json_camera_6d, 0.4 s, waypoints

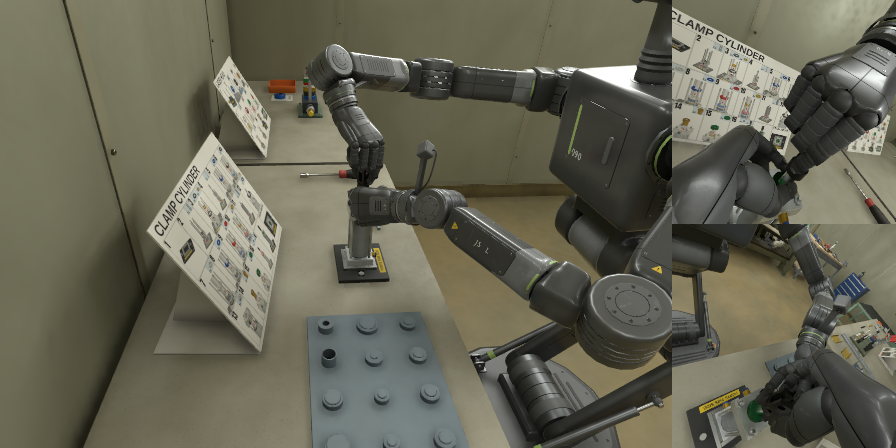R 58 -102 902, -4 86 50, 64 41 -65, 13, tips 15 26 124, 15 66 126, 7 43 74, -10 40 66, -21 39 60. L 57 -61 923, -9 -12 99, 100 -3 9, 2, tips 15 -34 124, 16 -58 125, 6 -45 63, -10 -43 56, -22 -42 51. Base. Camera 614, 2 -85 -53
{"right": {"position": [0.058, -0.102, 0.902], "rotation": [0.768, -0.295, 0.568, 0.639, 0.411, -0.651], "gripper": 0.013, "thumb": [0.015, 0.026, 0.124], "index": [0.015, 0.066, 0.126], "middle": [0.007, 0.043, 0.074], "ring": [-0.010, 0.040, 0.066], "little": [-0.021, 0.039, 0.060]}, "left": {"position": [0.057, -0.061, 0.923], "rotation": [-0.017, -0.992, -0.123, 0.996, -0.028, 0.085], "gripper": 0.002, "thumb": [0.015, -0.034, 0.124], "index": [0.016, -0.058, 0.125], "middle": [0.006, -0.045, 0.063], "ring": [-0.010, -0.043, 0.056], "little": [-0.022, -0.042, 0.051]}, "base": [0.000, 0.000, 0.000]}

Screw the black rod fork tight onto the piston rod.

{"right": {"position": [0.058, -0.102, 0.902], "rotation": [0.769, -0.295, 0.567, 0.638, 0.412, -0.650], "gripper": 0.004, "thumb": [0.015, 0.032, 0.124], "index": [0.016, 0.059, 0.125], "middle": [0.006, 0.044, 0.073], "ring": [-0.010, 0.040, 0.066], "little": [-0.021, 0.039, 0.059]}, "left": {"position": [0.057, -0.062, 0.922], "rotation": [-0.017, -0.992, -0.123, 0.996, -0.027, 0.086], "gripper": 0.000, "thumb": [0.021, -0.067, 0.108], "index": [0.023, -0.024, 0.106], "middle": [0.006, -0.045, 0.062], "ring": [-0.010, -0.043, 0.056], "little": [-0.022, -0.042, 0.051]}, "base": [0.000, 0.000, 0.000]}
